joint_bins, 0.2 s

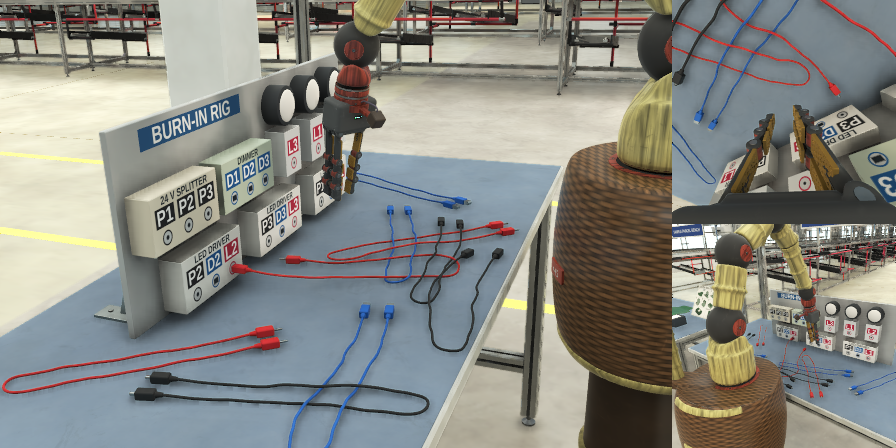R joints 20 18 33 97 -13 23 44, 566 -224 127, 13 -14 -98, 79 61 1, 30. Torso joints 274. Camera 572 1162 558, 1 -94 -35, -100 1 -4

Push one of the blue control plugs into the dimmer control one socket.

145 125 134 131 120 123 148 58 128
